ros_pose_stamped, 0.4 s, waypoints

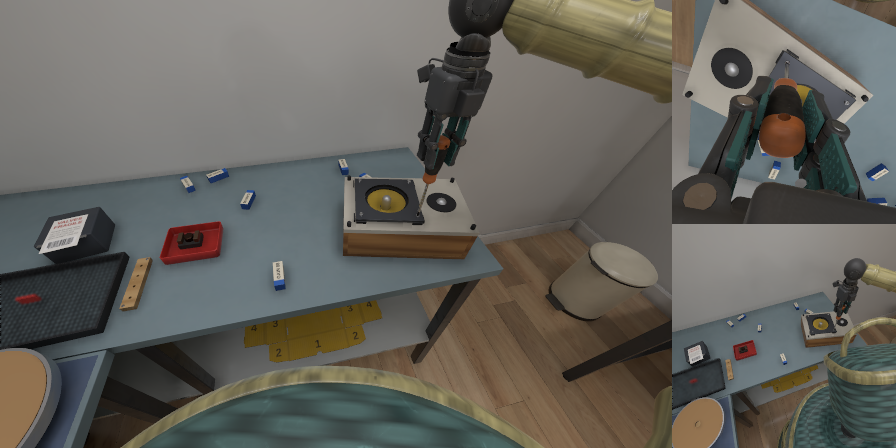R 604 -167 290, 0 0 -100, -30 95 0, 31. Base. Head 3 46. Camera 130 4 568, 69 4 -72, 6 -100 0
pose: {position: {x: 0.6041, y: -0.1671, z: 0.2898}, orientation: {x: 0.151, y: -0.989, z: 0.001, w: 0.000}}
gripper: {position: 0.0309}
base: {forward: 0.0000, left: 0.0000, turn_left: 0.000}
head: {pan: 0.058, tilt: 0.802}

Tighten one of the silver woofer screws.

pose: {position: {x: 0.6039, y: -0.1678, z: 0.2865}, orientation: {x: -0.140, y: -0.990, z: 0.004, w: 0.005}}
gripper: {position: 0.0001}
